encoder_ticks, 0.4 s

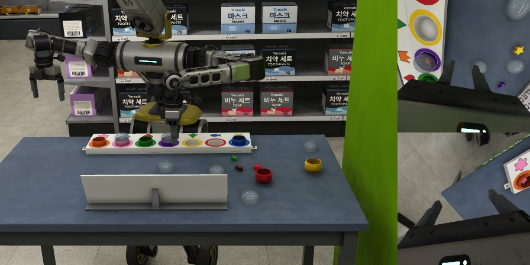R joints 143 77 -126 122 -73 98 -135, 330 -330 173, 1 0 -100, 4 100 0, 110. L joints 100 54 -98 112 96 -88 -18, 410 219 90, -1 0 -100, 97 26 -1, 41. Torso joints 372. Base. Camera 1926 822 779, -88 -30 -38, -31 95 -2
3676,2926,618,3441,1222,3165,517,110,3189,2660,930,3318,3142,1047,1847,41,372,0,0,2048

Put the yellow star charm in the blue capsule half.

3677,2925,619,3440,1224,3166,517,110,3182,2621,916,3072,3142,1046,1623,41,371,0,0,2048
